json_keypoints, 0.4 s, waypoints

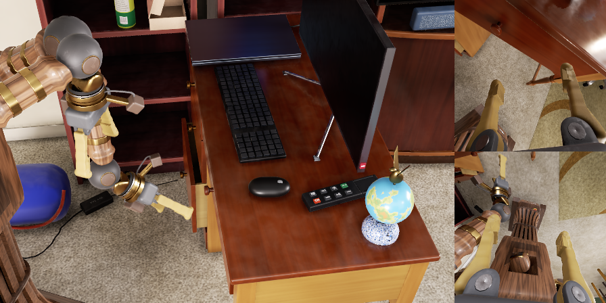R 428 46 445, 0 0 -100, 0 -100 0, 100. L 501 210 119, 62 32 -72, 77 -39 50, 100. Camera 871 -645 1208, -19 69 -70, 96 28 2
{"right": {"points": [427.9, 46.1, 565.1, 427.8, 105.7, 444.9, 427.7, -14.3, 445.2]}, "left": {"points": [426.0, 172.5, 204.8, 547.1, 186.9, 148.8, 454.4, 233.8, 88.9]}}

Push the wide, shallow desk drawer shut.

{"right": {"points": [428.0, 46.1, 565.0, 428.1, 105.8, 444.9, 428.0, -14.2, 445.2]}, "left": {"points": [417.2, 167.2, 210.8, 538.0, 182.0, 154.3, 444.9, 228.8, 94.8]}}
